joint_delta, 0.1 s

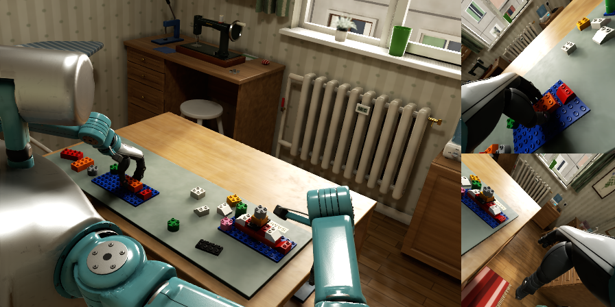R joints 116 87 -92 119 -103 70 -146, 480 -403 163, 0 0 -100, 100 0 0, 96, tips 15 -12 123, 21 106 124, 4 106 125. L joints 89 58 -85 120 47 -73 69, 531 236 49, 0 0 -100, -100 -2 0, 26, tips 15 -27 124, 22 -67 125, 4 -68 125. Torso joints 234. Camera -209 -617 750, 73 50 -47, 61 -79 9

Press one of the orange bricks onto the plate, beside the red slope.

L499497500501498498503485t502476492i499516495m500509497
